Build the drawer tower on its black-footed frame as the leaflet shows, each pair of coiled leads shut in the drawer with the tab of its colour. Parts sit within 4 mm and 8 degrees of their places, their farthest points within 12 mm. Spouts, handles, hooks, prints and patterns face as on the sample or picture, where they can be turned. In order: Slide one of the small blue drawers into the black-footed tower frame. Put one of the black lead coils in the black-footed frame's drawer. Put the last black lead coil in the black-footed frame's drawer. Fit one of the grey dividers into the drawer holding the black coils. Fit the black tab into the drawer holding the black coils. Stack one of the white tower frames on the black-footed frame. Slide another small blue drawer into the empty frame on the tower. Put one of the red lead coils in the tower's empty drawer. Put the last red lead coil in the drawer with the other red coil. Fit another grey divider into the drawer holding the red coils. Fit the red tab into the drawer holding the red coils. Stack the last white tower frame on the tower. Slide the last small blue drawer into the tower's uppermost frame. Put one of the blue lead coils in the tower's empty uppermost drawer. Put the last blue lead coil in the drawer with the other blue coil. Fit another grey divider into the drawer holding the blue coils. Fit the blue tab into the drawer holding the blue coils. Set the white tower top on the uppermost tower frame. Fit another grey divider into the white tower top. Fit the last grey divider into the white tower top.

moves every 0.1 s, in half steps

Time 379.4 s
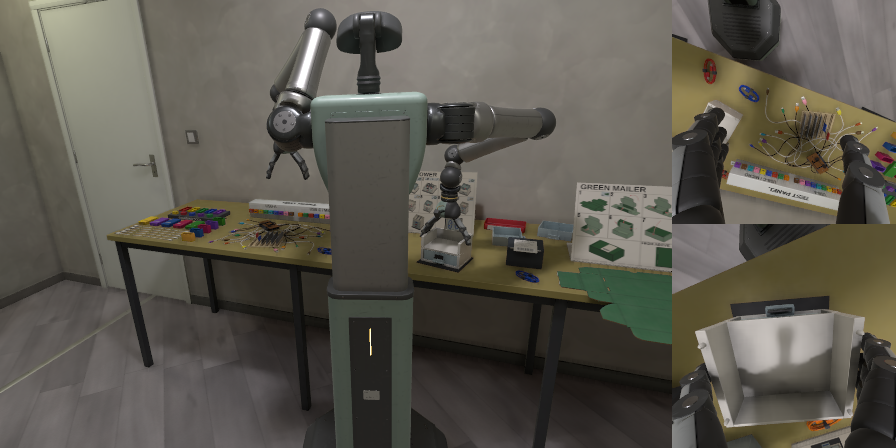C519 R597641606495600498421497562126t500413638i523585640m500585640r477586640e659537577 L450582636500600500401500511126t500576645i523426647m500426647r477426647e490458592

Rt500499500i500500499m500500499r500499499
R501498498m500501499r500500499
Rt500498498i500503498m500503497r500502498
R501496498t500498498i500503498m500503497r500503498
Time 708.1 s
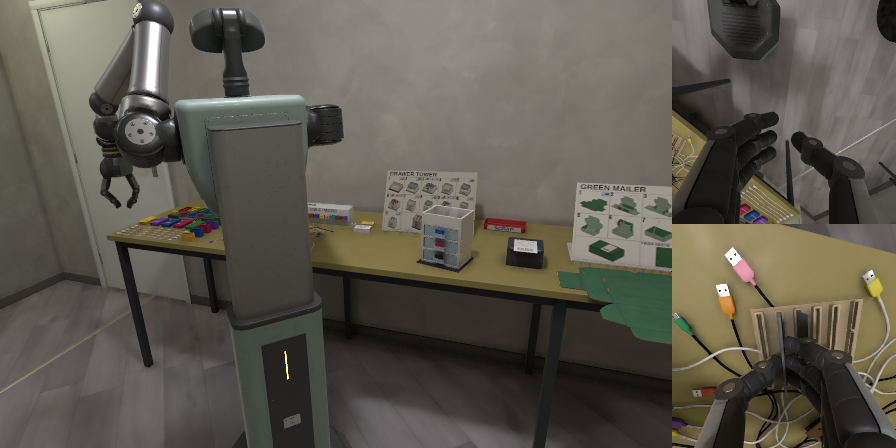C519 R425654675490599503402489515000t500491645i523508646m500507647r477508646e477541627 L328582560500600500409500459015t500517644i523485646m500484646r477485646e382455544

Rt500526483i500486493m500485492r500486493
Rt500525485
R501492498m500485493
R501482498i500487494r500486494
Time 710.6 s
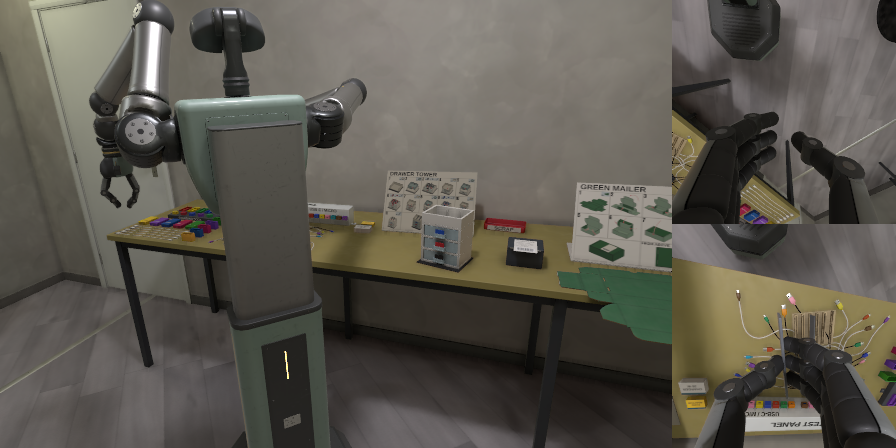C519 R445602659488599504402488513000t500492644i523507646m500507646r477507646e515508623 L328582560500600500409500459015t500517644i523485646m500484646r477485646e382455544

R520456482e522480488
R508478490e509492495
R502494496498500499500e500500500
R499498497e495498502
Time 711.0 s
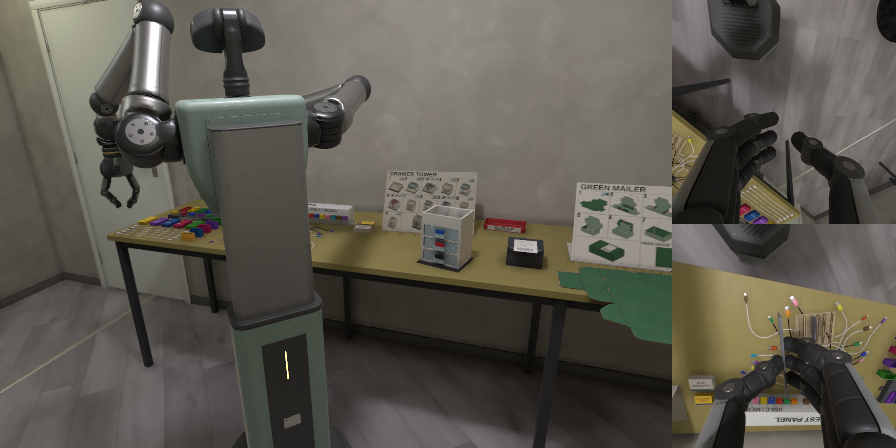C519 R447598657488599503402488513000t500492644i523507646m500507646r477507646e519505622 L328582560500600500409500459015t500517644i523485646m500484646r477485646e382455544

hold
B499499499
B497494493
B492485483
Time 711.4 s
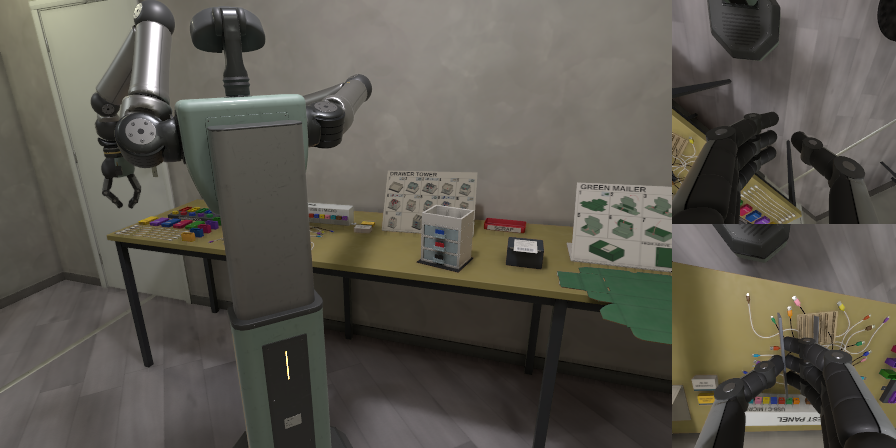C519 R450598657489599503402489515000t500492644i523507646m500507646r477507646e520505621 L329582561500600500408500460015t500517644i523485646m500484646r477485646e383455544

B485475470
B478465458
B473457448
B469451440
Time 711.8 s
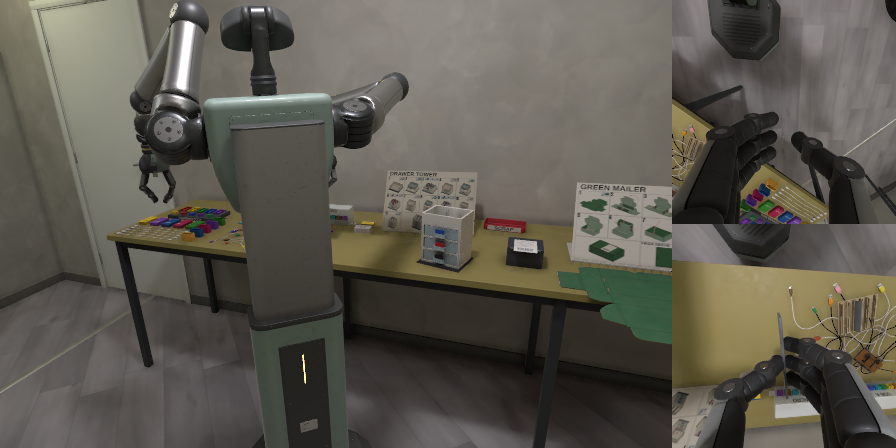C519 R491598652489599504405488528000t500492644i523507646m500507646r477507646e550505608 L358582573500600500404500473015t500517644i523485646m500484646r477485646e405455548

B466448435
B464446433
B465446433
B466448435
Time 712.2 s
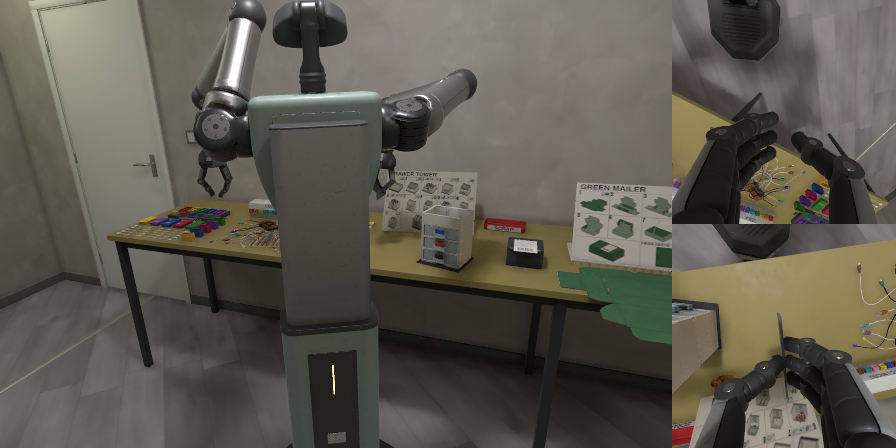C519 R547598633490599507412488546000t500492644i523507646m500507646r477507646e596505579 L401582583500600500400500493015t500517644i523485646m500484646r477485646e442455550

B469453440
B473459448
B479465457
B485474469
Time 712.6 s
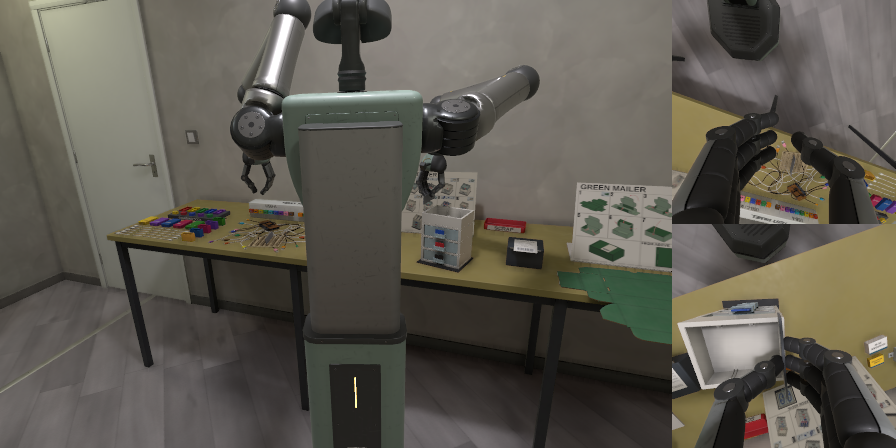C519 R586598612491599508420488559000t500492644i523507646m500507646r477507646e628505550 L434582584499600500400499508015t500517644i523485646m500484646r477485646e471455546

B491485482
hold
hold
Rt500524486i500488495r500485493
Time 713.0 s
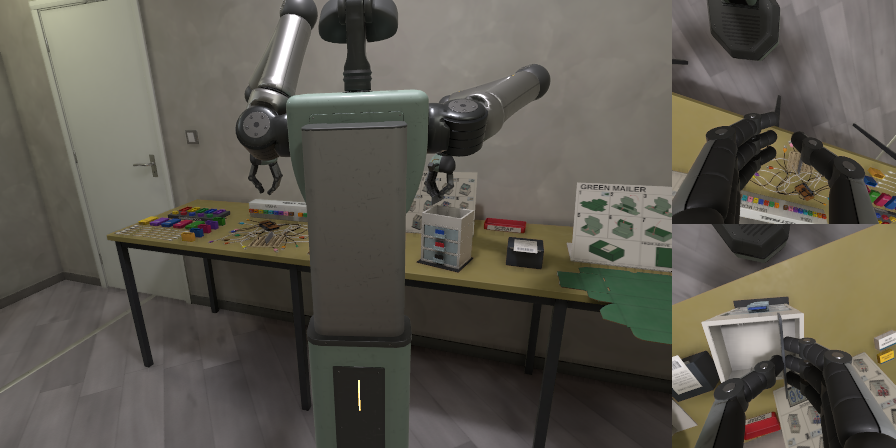C519 R589598610491599508421488560000t500492644i523507646m500507646r477507646e633505544 L437582585500600500400500510015t500517644i523485646m500484646r477485646e476456545

hold
hold
hold
hold
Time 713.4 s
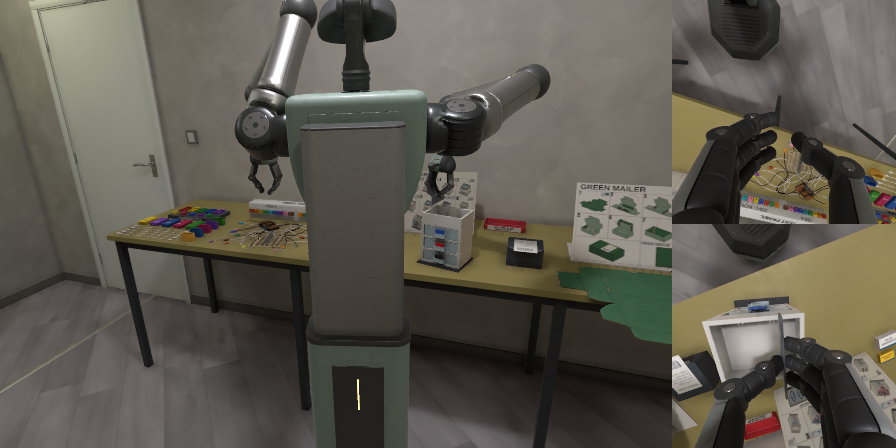C519 R590598609491599508421488560000t500492644i523507646m500507646r477506646e634505543 L438582584499600500400499510015t500517644i523485646m500484646r477485646e476455544

hold
hold
hold
R503504499
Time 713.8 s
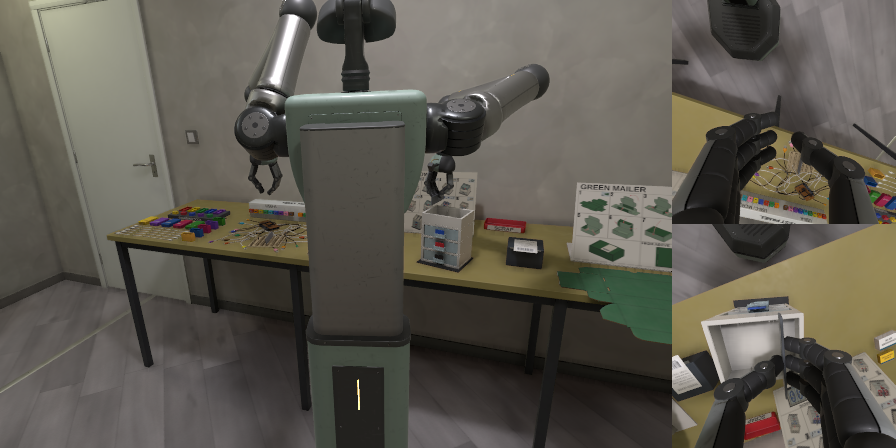C519 R590598610491599508421488560000t500492644i523507646m500507646r477506646e634505544 L437582585500600500400500510015t500517644i523485646m500484646r477485646e477455544

R507510499
R511514500
R510518502
R509520504
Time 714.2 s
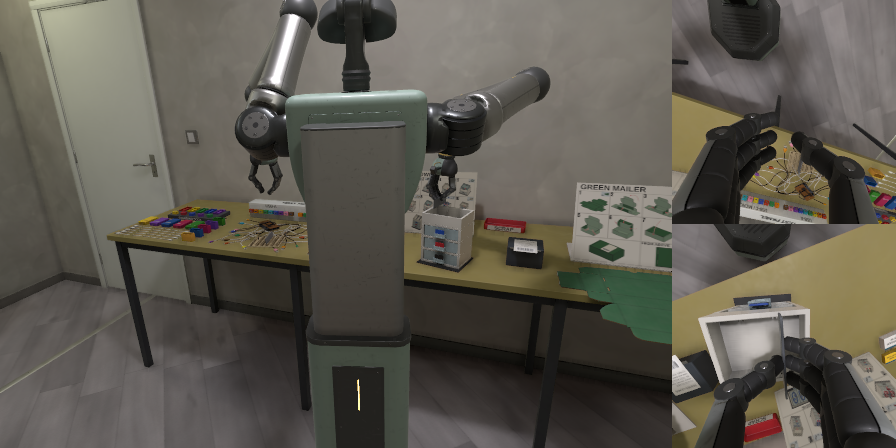C519 R592602610491599508421488560000t500492644i523507646m500507646r477506646e634507544 L438582584500600500400500510015t500517644i523485646m500484646r477485646e477455544

R509520504
R507516503
R506512500501500498500
R503506499
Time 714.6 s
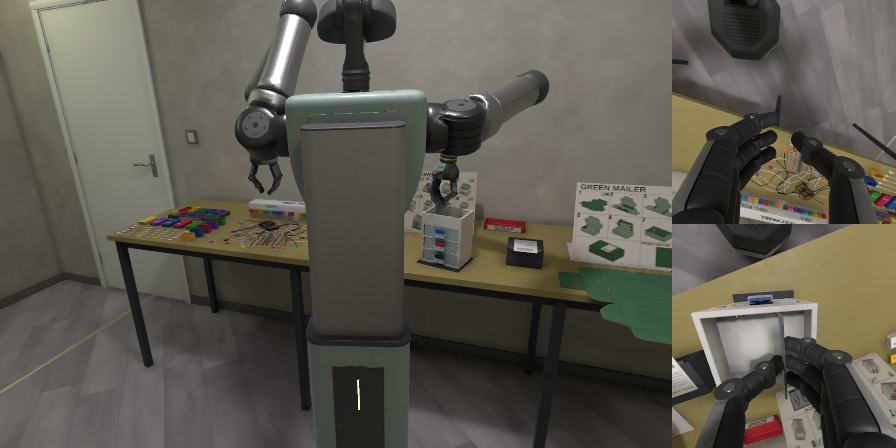C519 R594605611492599508421489560000t500493644i523508646m500507646r477506646e634509544 L438582584500600500400500510015t500517644i523485646m500484646r477485646e477455544

Rt500523486i500486493m500484492r500486493
hold
hold
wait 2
R499502497501498503500
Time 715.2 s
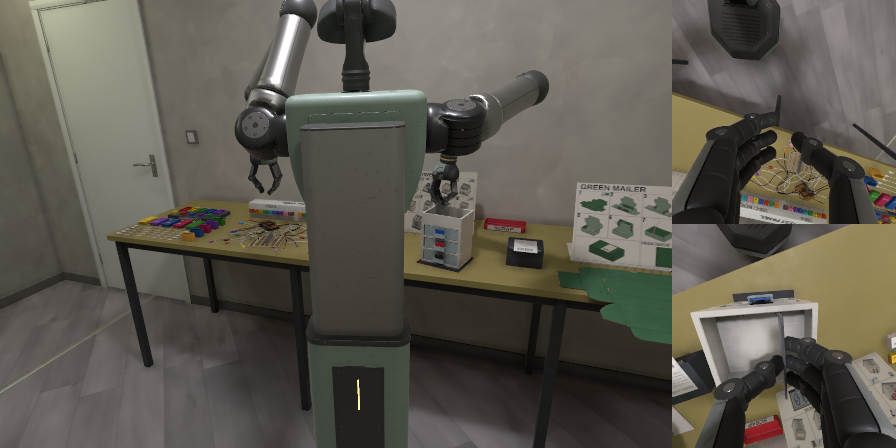C519 R594606612492599508421489560000t500493644i523508646m500507646r477506646e634509544 L438582584500600500400500510015t500517644i523485646m500484646r477485646e477455544

R499506497503496503500
R499508497503496503500
R499506497
hold
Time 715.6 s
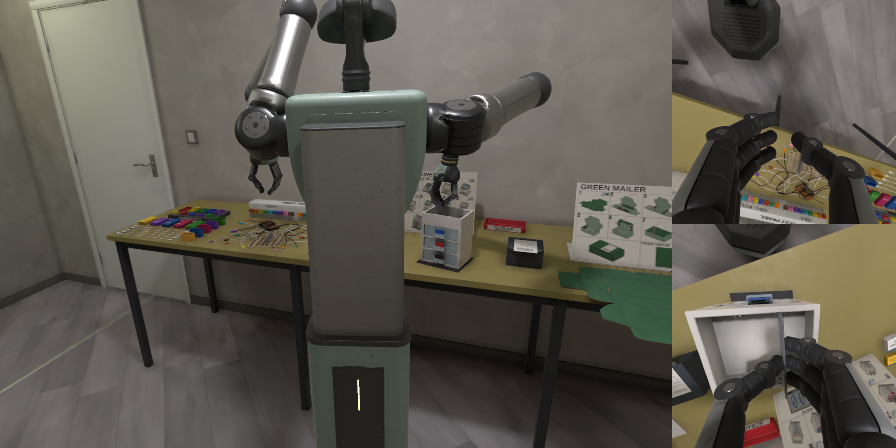C519 R594607612490599509420486558000t500493644i523507646m500507646r477506646e635510543 L438582584500600500400500510015t500517644i523485646m500484646r477485646e477455544

hold
hold
R499500497
hold
hold
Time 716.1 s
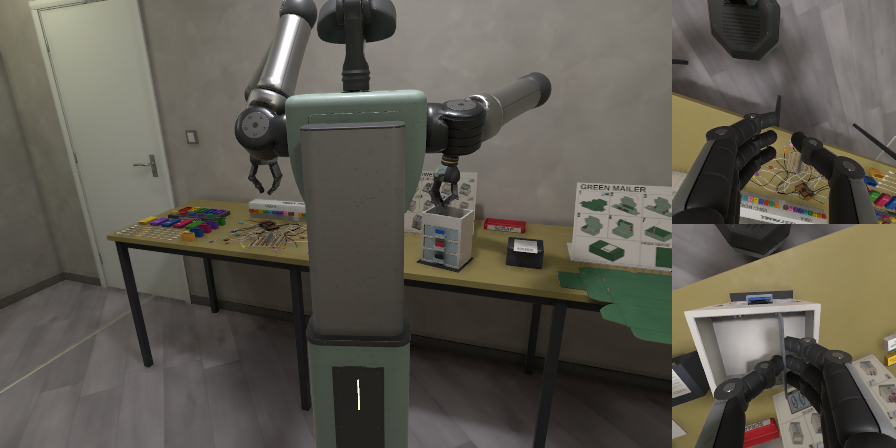C519 R594608612489599509420486558000t500493644i523507646m500507646r477506646e635511543 L438582584500600500400500510015t500517644i523485646m500484646r477485646e477455544

hold
R499500497500502500500
R499504497
R499506497502502501500
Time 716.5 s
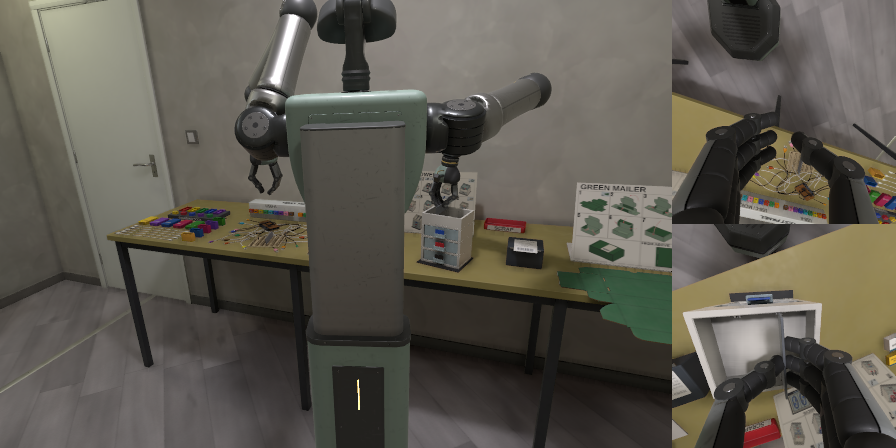C519 R594608612490599510421486559000t500493644i523507646m500507646r477506646e635511543 L438582584500600500400500510015t500517644i523485646m500484646r477485646e477455544

R499506497
R499506497t500522488
R499508497
hold
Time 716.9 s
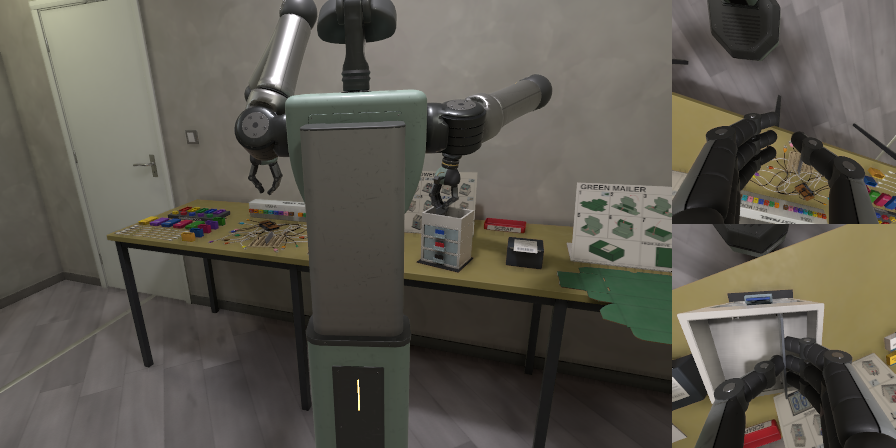C519 R595610612489599510421485559000t500492644i523507646m500507646r477506646e636512543 L438582584500600500400500510015t500517644i523485646m500484646r477485646e477455544

hold
hold
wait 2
R498508499
R498518499
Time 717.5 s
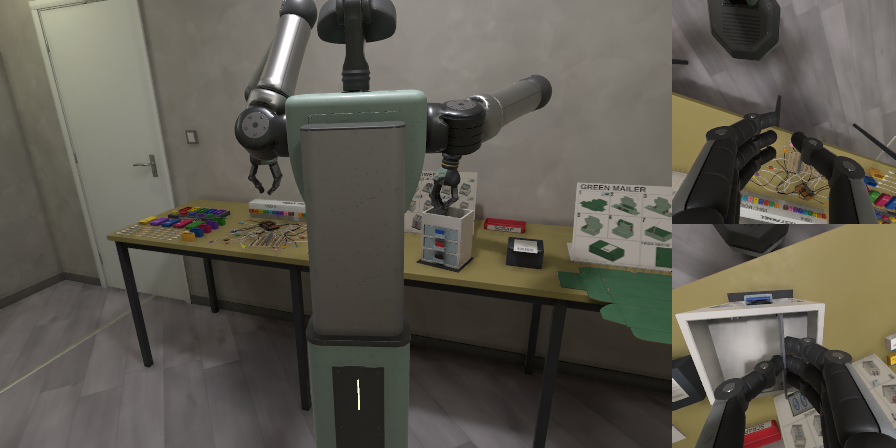C519 R594611612489599510421485559000t500492644i523507646m500507646r477506646e636512543 L438582584500600500400500510015t500517644i523485646m500484646r477485646e477455544

R498522499
R498522499
R498518499
R498512499
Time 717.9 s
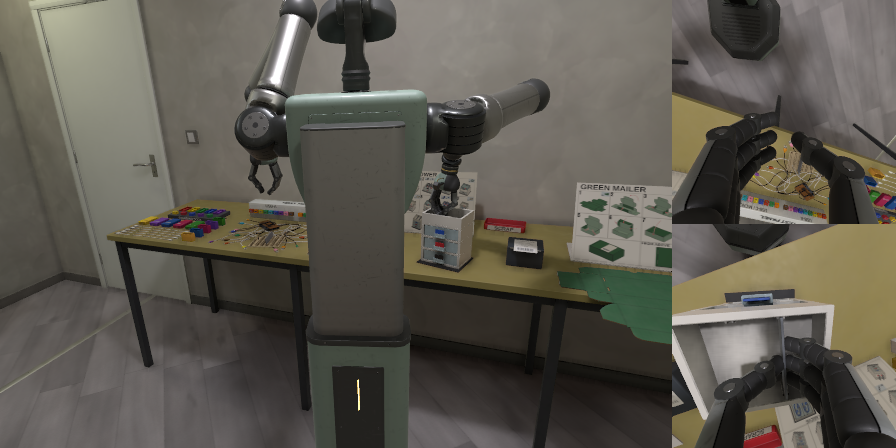C519 R594615612489599510421485559000t500492644i523507646m500507646r477506646e635515545 L438582584500600500400500510015t500517644i523485646m500484646r477485646e477455544

R497506497
R497504497499500497500
hold
hold
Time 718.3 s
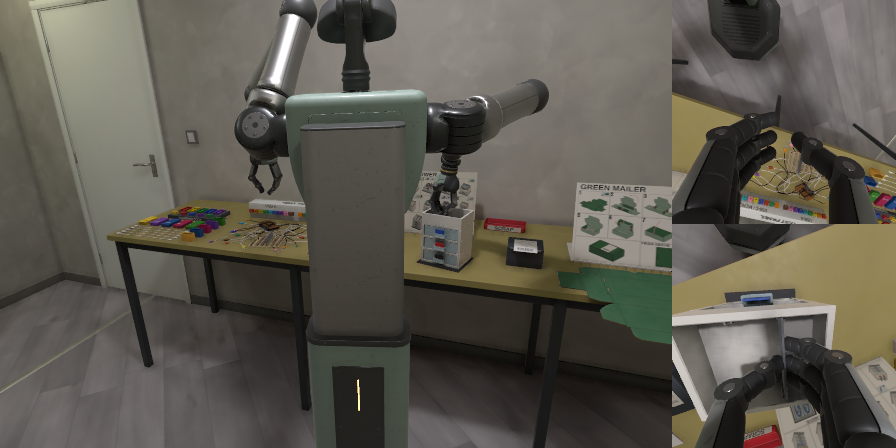C519 R594616612490599510421486559000t500492644i523507646m500507646r477506646e635515545 L438582584500600500400500510015t500517644i523485646m500484646r477485646e477455544

R499504497
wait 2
R499502497t500512495i500493497m500491496r500493497
Rt500499500i500499500m500499500r500499500
R499500497i500501500m500501500r500501500e497494503
hold
R499498497t500500499i500501500m500501500r500501500
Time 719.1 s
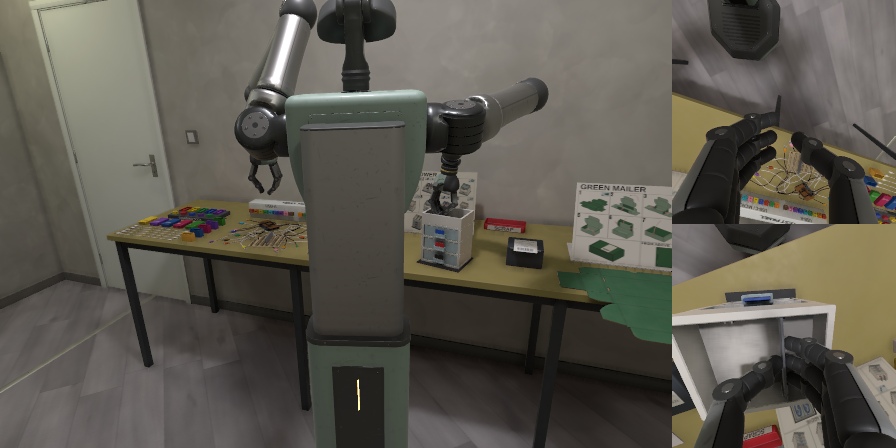C519 R594616612490599510421486559000t500490644i523509646m500508647r477508646e634514545 L438582584500600500400500510015t500517644i523485646m500484646r477485646e477455544

Rt500499500i500501500m500501500r500501500
R496488498t500495500i500505500m500505500r500505500
R497478497t500492501i500507500m500507500r500507500
R496466494498500499500i500505500
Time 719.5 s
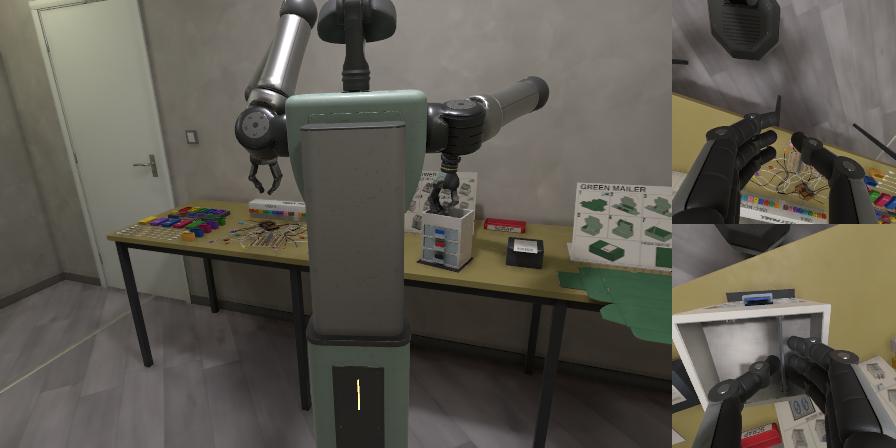C519 R594613612490599509421487559010t500485645i523514646m500514647r477513646e635513545 L438582584500600500400500510015t500517644i523485646m500484646r477485646e477455544

R491460490495500496500t500496500m500503500
R483460484493502491500
R476468479489504485500
R479476483488504487500
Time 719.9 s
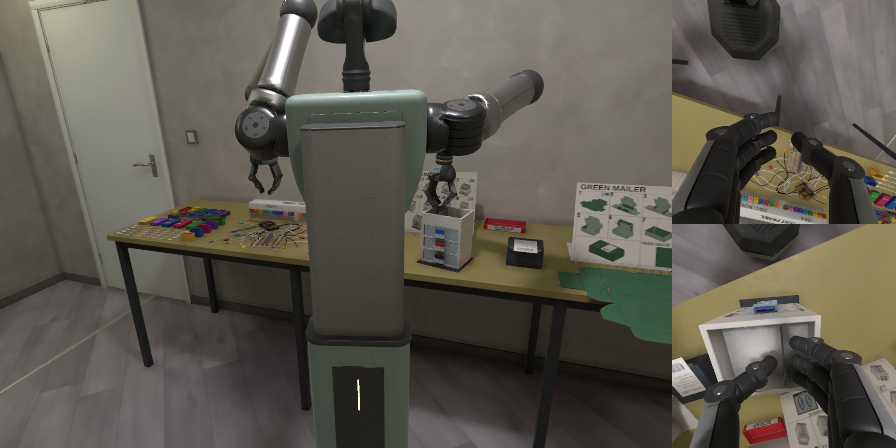C519 R591605608498600503421496561015t500483645i523515647m500515647r477515646e631508547 L438582584500600500400500510015t500517644i523485646m500484646r477485646e477455544

R484482487493502491500
hold
R498496495499500497500
hold
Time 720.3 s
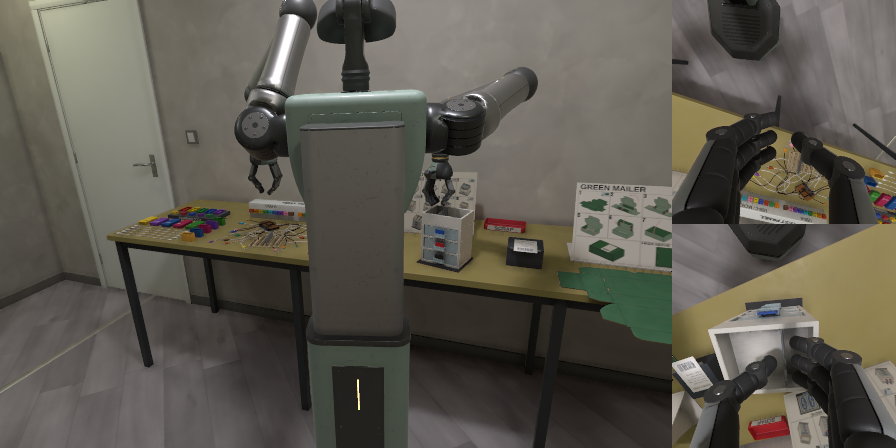C519 R590604607501600501422500562015t500483645i523515647m500515647r477515646e628507549 L438582584500600500400500510015t500517644i523485646m500484646r477485646e477455544

hold
hold
hold
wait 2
R499500497
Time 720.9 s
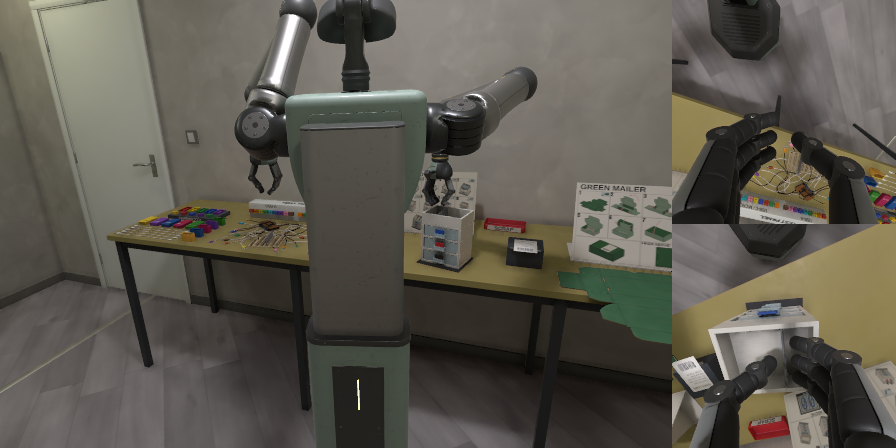C519 R590604607501600501422501562015t500483645i523515647m500515647r477515646e628506550 L438582584500600500400500510015t500517644i523485646m500484646r477485646e477455544

R497500497
hold
hold
hold
B501502501
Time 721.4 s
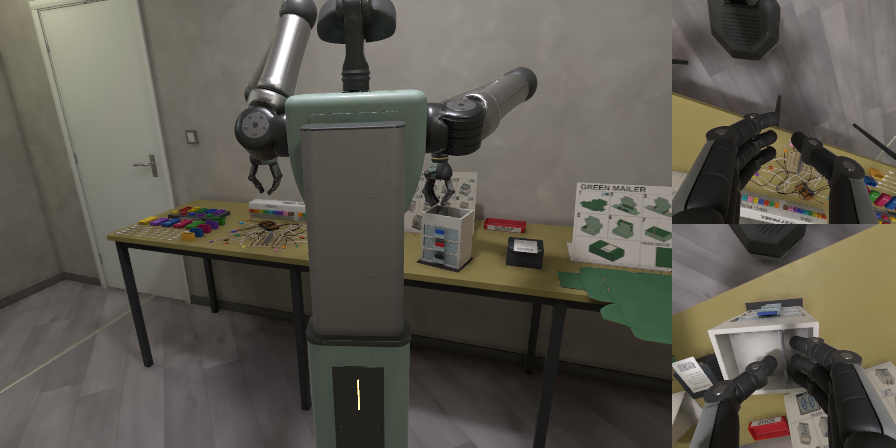C519 R590604607501600501422500562015t500483645i523515647m500515647r477515646e628507550 L438582584500600500400500510015t500517644i523485646m500484646r477485646e477455544

B504507505
B508515512
B513524519
B517532525
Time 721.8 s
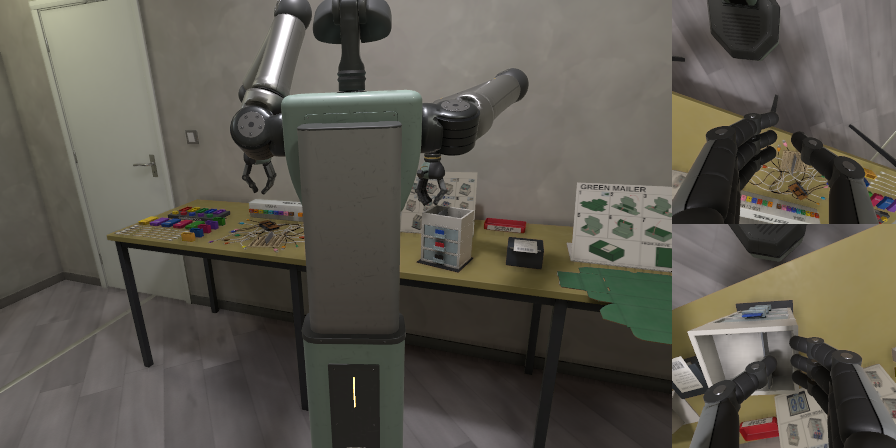C519 R581604613501600501420500560015t500483645i523515647m500515647r477515646e620507558 L430581585499600500400499507015t500517644i523485646m500484646r477485646e469455547

B521540530
B523546534
B526551538
B528555542
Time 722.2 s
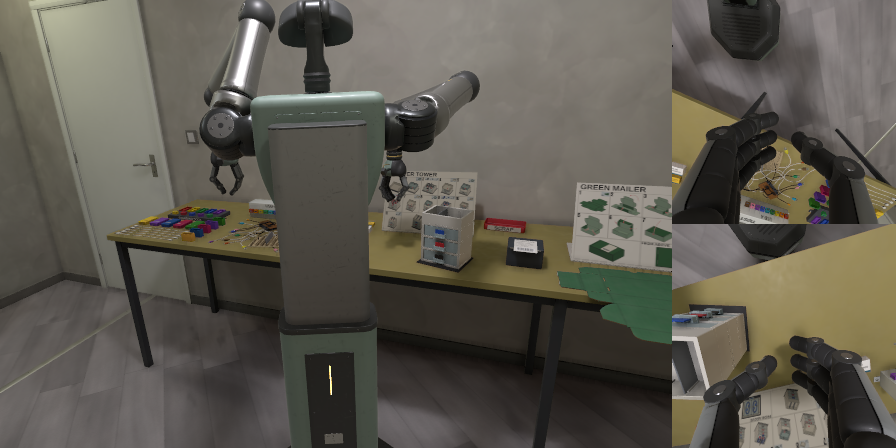C519 R547604632501600501414500551015t500483645i523515647m500515647r477515646e593507580 L400582589500600500400500496015t500517644i523485646m500484646r477485646e443455554

R500496496500500500500 B529558544
R499498497 B530561546
B530562547
B531562548
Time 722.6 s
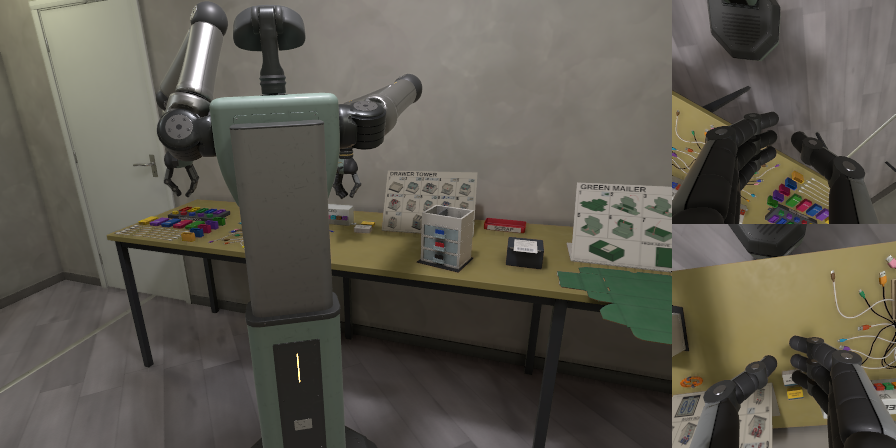C519 R501604650501600501408500539015t500483645i523515647m500515647r477515646e553507605 L360582588499600500402499483015t500517644i523485646m500484646r477485646e408455559

B530560546
B530559545
B528556542
B525550539
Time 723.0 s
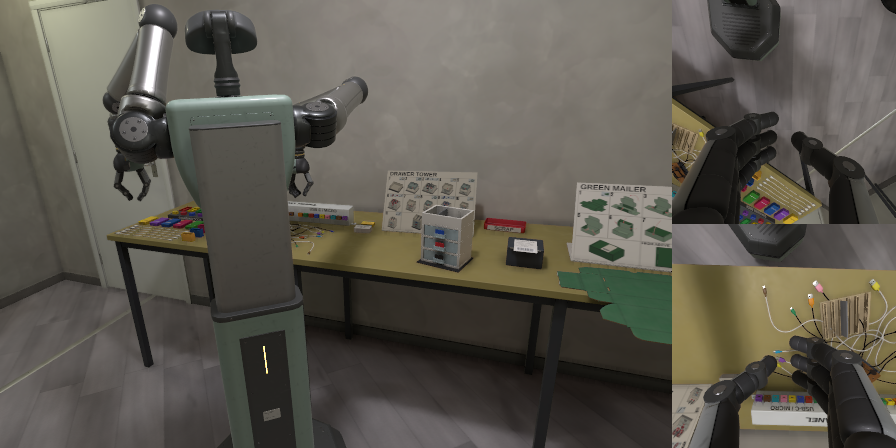C519 R453604662501600501403501526015t500483645i523515647m500515647r477515646e512507625 L322582581500600500405500470015t500517644i523485646m500484646r477485646e375455559

B523546535
B520539530
B516531524
B513524519
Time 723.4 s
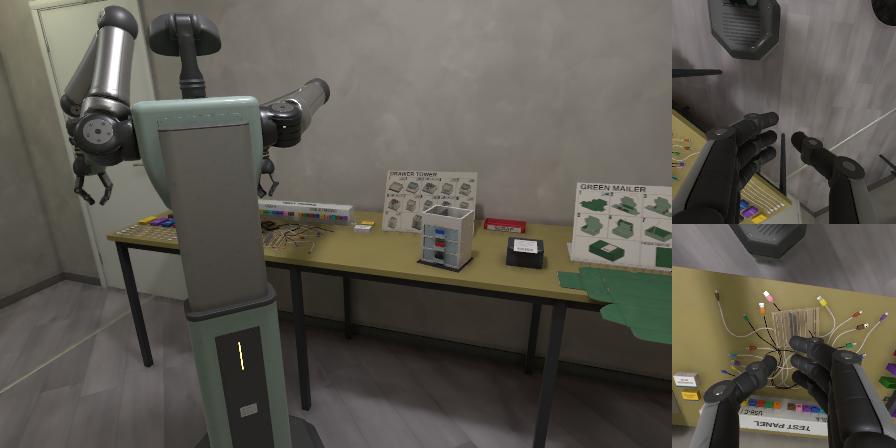C519 R419604666501600501401501517015t500483645i523515647m500515647r477515646e481507635 L296582574500600500408500461015t500517644i523485646m500484646r477485646e351455557

B509516512
B504507506
hold
hold
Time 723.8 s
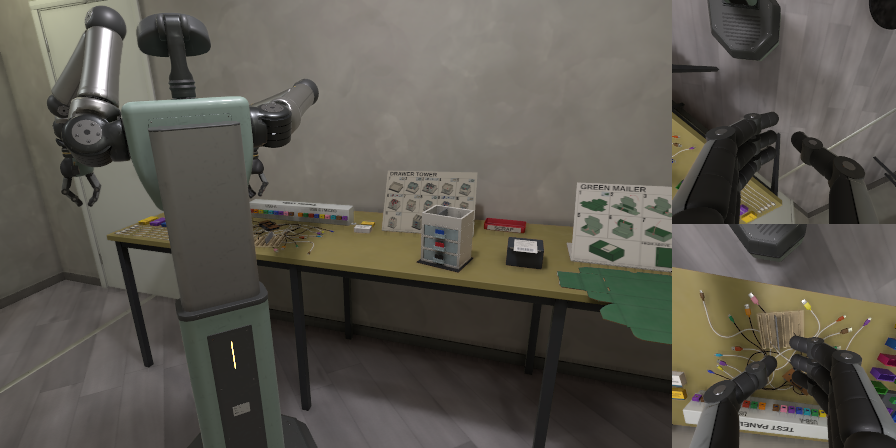C519 R411604667501600501401501514015t500483645i523515647m500515647r477515646e473507637 L290582571500600500409500459015t500517644i523485646m500484646r477485646e345455556

hold
hold
hold
hold
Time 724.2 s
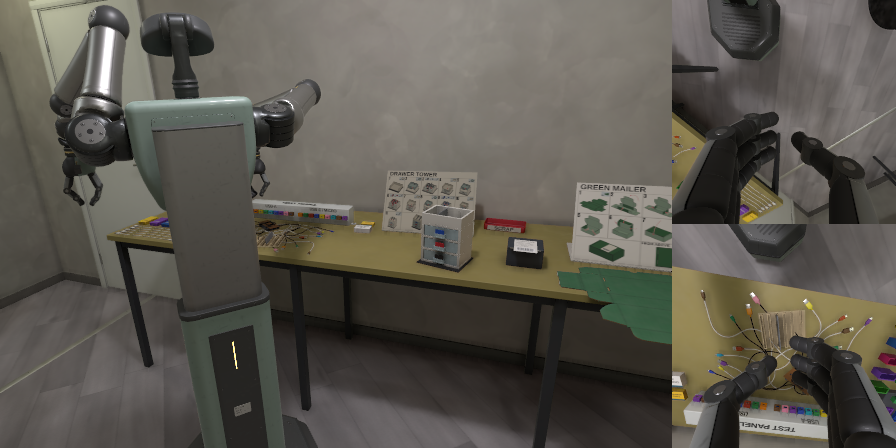C519 R412604667501600501401500514015t500483645i523515647m500515647r477515646e473507637 L291582572499600500409500459015t500517644i523485646m500484646r477485646e345455556

hold
hold
hold
R504516500m500499500
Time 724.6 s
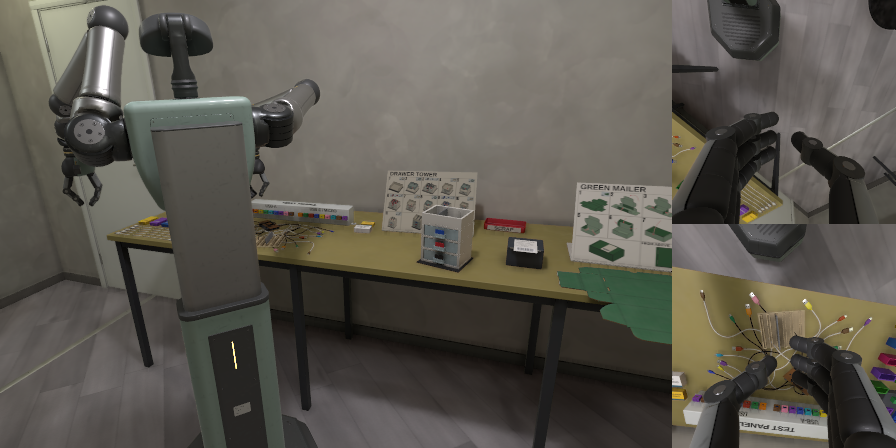C519 R412604667501600501401500514015t500483645i523515647m500515647r477515646e473507637 L291582572500600500409500459015t500517644i523485646m500484646r477485646e345455556

R507538503501500503500t500503500i500496500m500496500r500496500
R513566505500500504500t500504500i500495500r500495500
R518584509501500507500m500496500
R521598511503502510500t500502500i500499500m500498500r500499500e516554504
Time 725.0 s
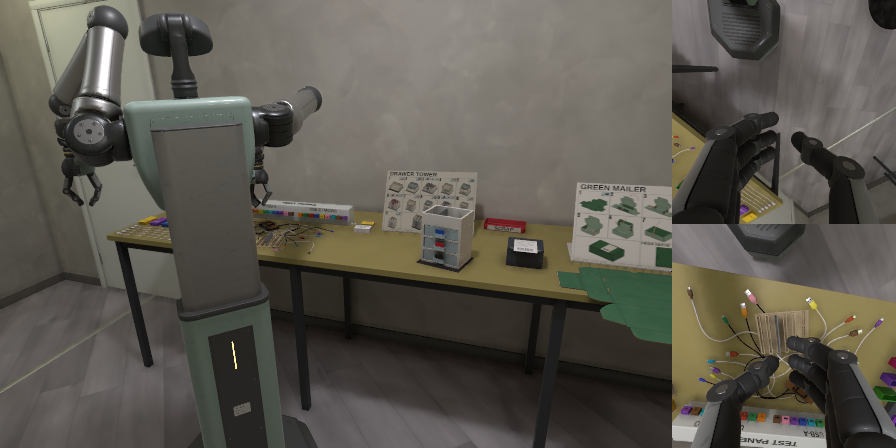C519 R414618669498600501401498514008t500486644i523511647m500512647r477512647e475514638 L291582572500600500409500459015t500517644i523485646m500484646r477485646e345455556

R523600512502502512500t500507498i500496499m500496499r500497499e514554502
R522598509501500509500t500501500i500499500m500499500r500499500e507552503
R520590508501500507500t500503499i500498499m500498499r500498499
R515570506502500505500t500499501i500501500m500501500r500500501
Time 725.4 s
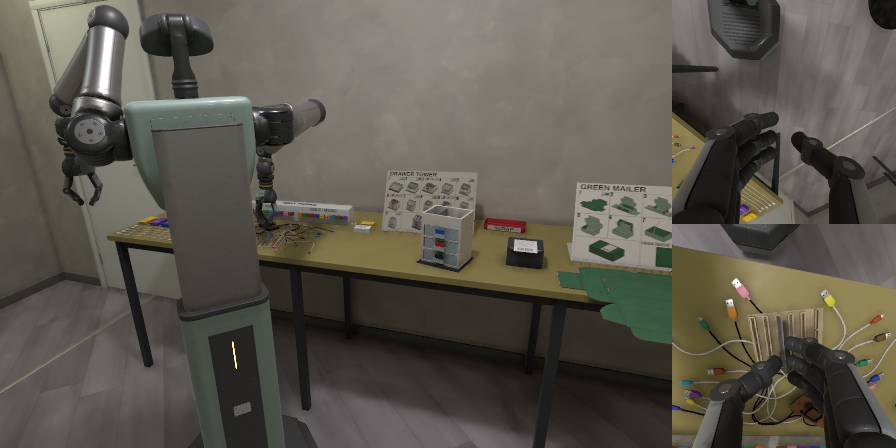C519 R418639672491600502402491515003t500489644i523509646m500509646r477510646e477526638 L291582572499600500409500459015t500517644i523485646m500484646r477485646e345455556

R509548504
R504522502
hold
hold
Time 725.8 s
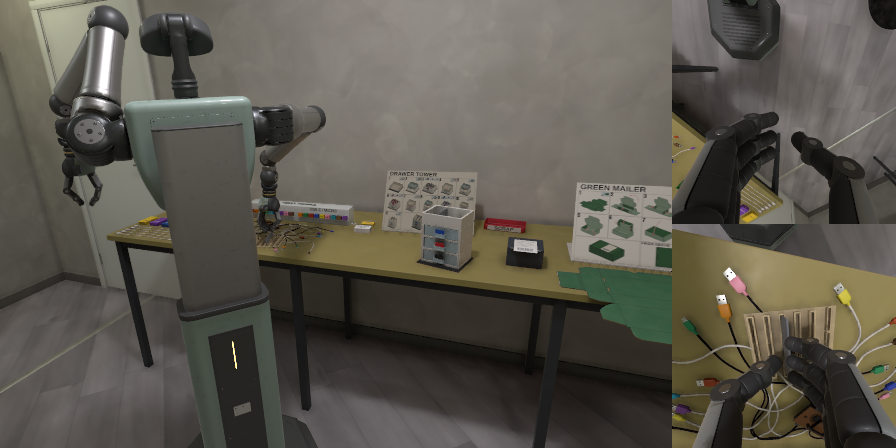C519 R420646673490600502402490515004t500488645i523510646m500510646r477510647e477530638 L291582572500600500409500459015t500517644i523485646m500484646r477485646e345455556

hold
hold
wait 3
R497496497
hold
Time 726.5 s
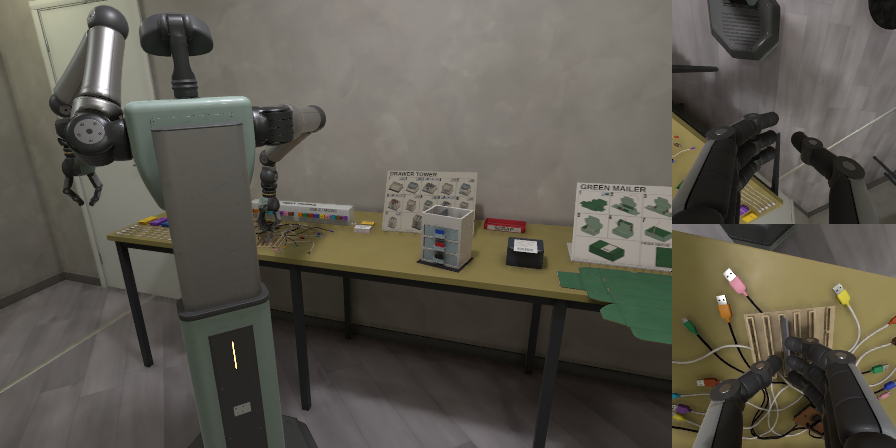C519 R420646673490599502402490515005t500488645i523510646m500510646r477510647e477530638 L291582572500600500409500459015t500517644i523485646m500484646r477485646e345455556

hold
hold
R499504502
R498512506501500503500
R497514507
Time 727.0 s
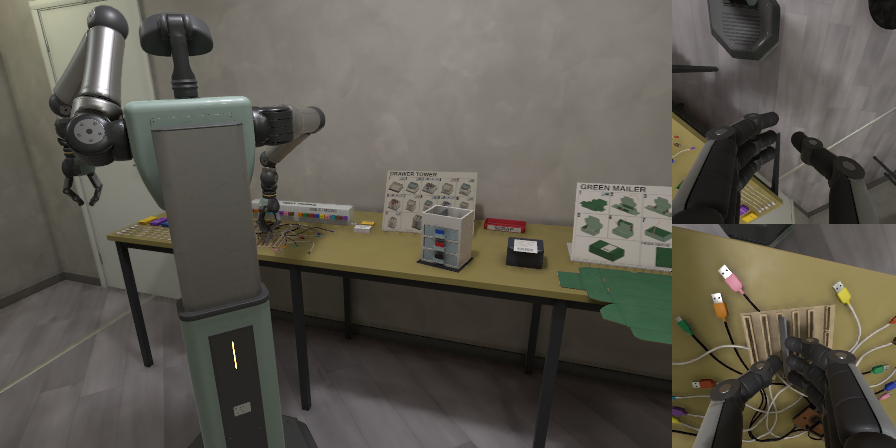C519 R419648674489599503402489515005t500488645i523510646m500510646r477510647e477531639 L291582572500600500409500459015t500517644i523485646m500484646r477485646e345455556

R497512507
R497506503
hold
hold
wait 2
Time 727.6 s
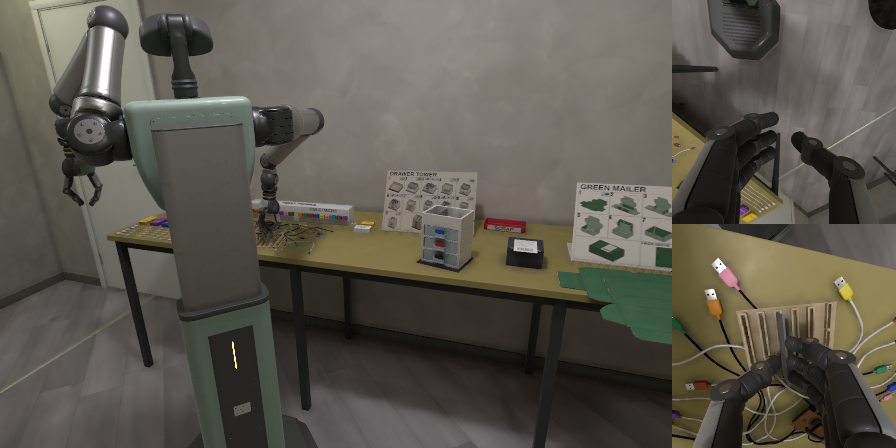C519 R419649675489599503402489515005t500488645i523510646m500510646r477510647e476532639 L291582572500600500409500459015t500517644i523485646m500484646r477485646e345455556

R496504500
R490508503
R491510501
R498508499
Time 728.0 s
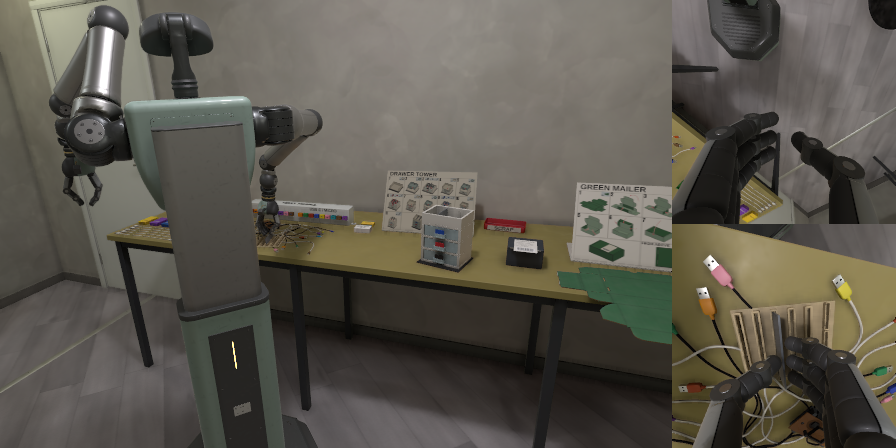C519 R417651676489599503402489515005t500488645i523510646m500510646r477510647e474533639 L291582572500600500409500459015t500517644i523485646m500484646r477485646e345455556

R501510498
R501510498
R499510497
R499508497
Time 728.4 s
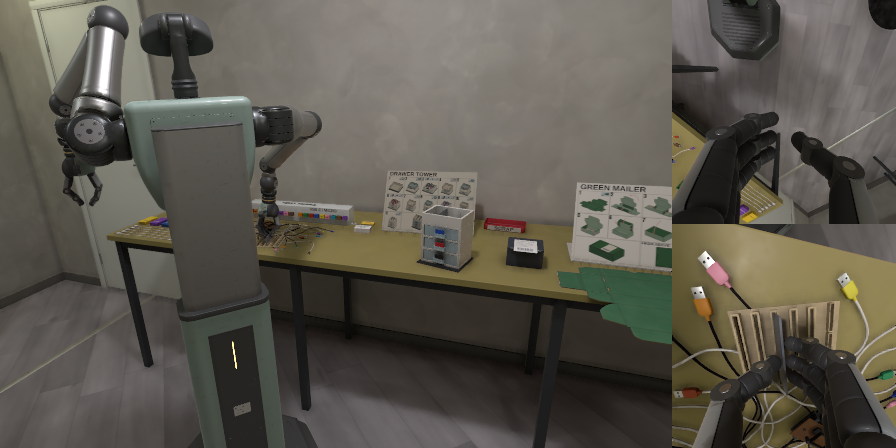C519 R418653676489599503402489515005t500488645i523510646m500510646r477510647e473535639 L291582572500600500409500459015t500517644i523485646m500484646r477485646e345455556

R503504497
R508500497
hold
R503498497
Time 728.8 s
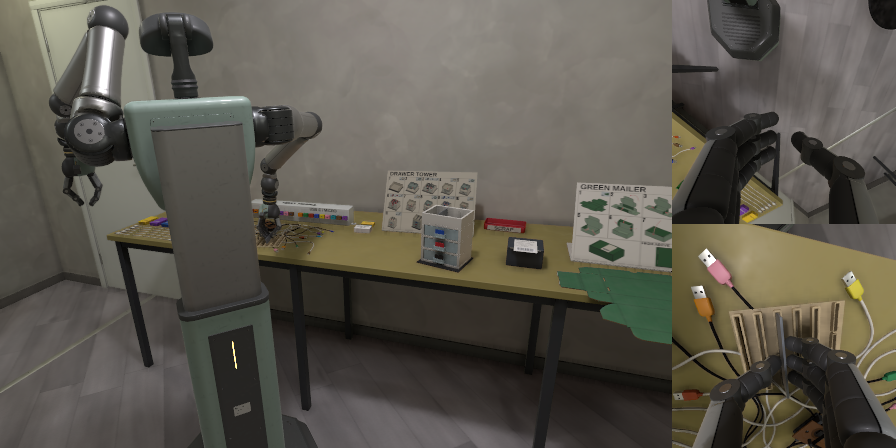C519 R419654676489599503402489515005t500488645i523510646m500510646r477510647e474535639 L291582572500600500409500459015t500517644i523485646m500484646r477485646e345455556

hold
hold
hold
hold
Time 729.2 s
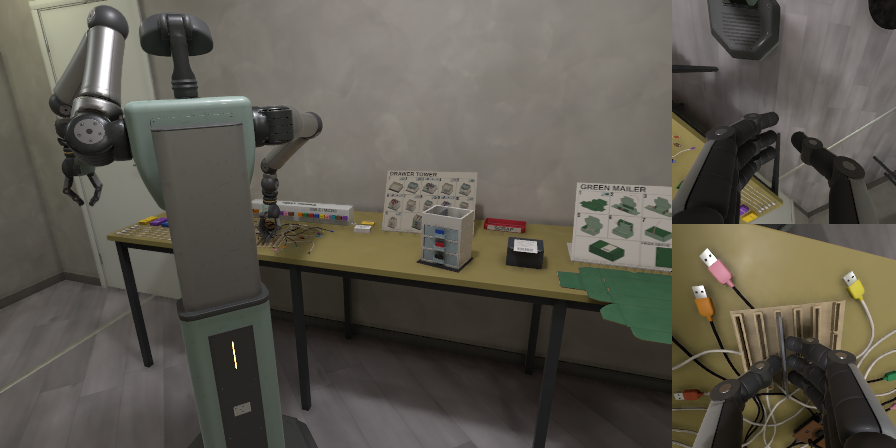C519 R419654676489599503402489515005t500488645i523510646m500510646r477510647e474535639 L291582572500600500409500459015t500517644i523485646m500484646r477485646e345455556

hold
Rt500503500i500498500m500497500r500495499
Rt500505500i500496500m500496500r500494499
Rm500496500
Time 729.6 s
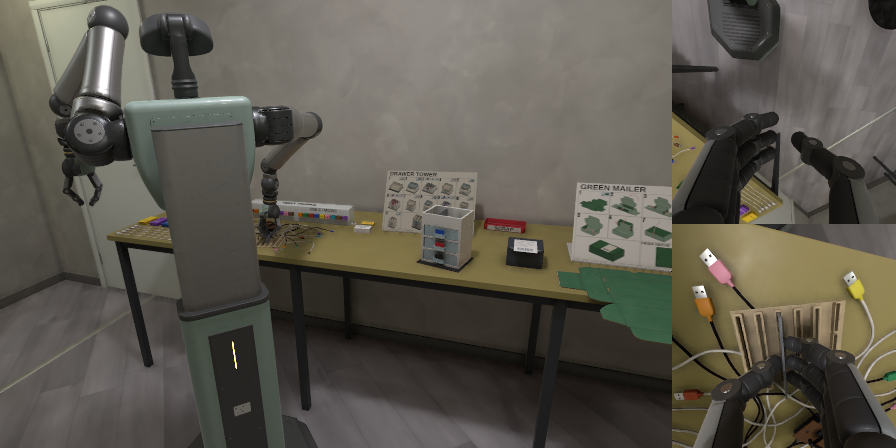C519 R419654676489599503402489515001t500489645i523509646m500508646r477508647e474535639 L291582572500600500409500459015t500517644i523485646m500484646r477485646e345455556

Rt500499500i500496500m500496500r500500499
Rt500505498i500498499m500498499r500497499
Rt500516492i500494497m500493497r500492497
Rt500525485i500489494m500489494r500487494
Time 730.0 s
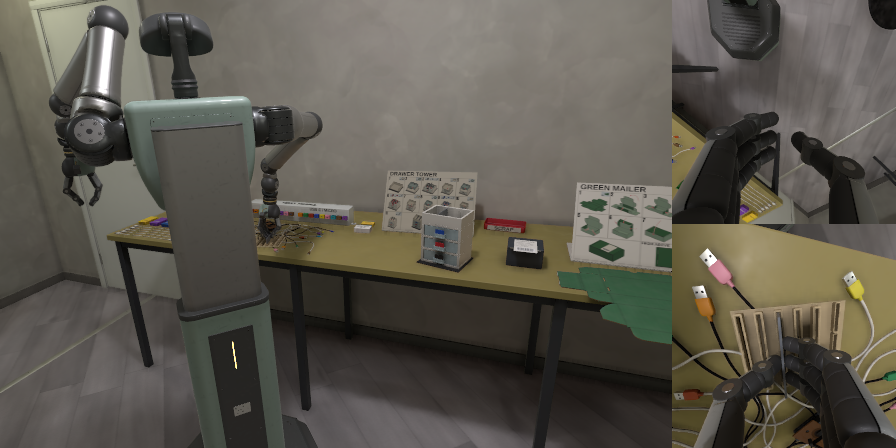C519 R419654676489599503402489515000t500490645i523507646m500507646r477507647e474535639 L291582572500600500409500459015t500517644i523485646m500484646r477485646e345455556

Rt500527484i500487494m500487493r500485493
R499492497m500486493
R499482497t500525485
R499468497i500487494
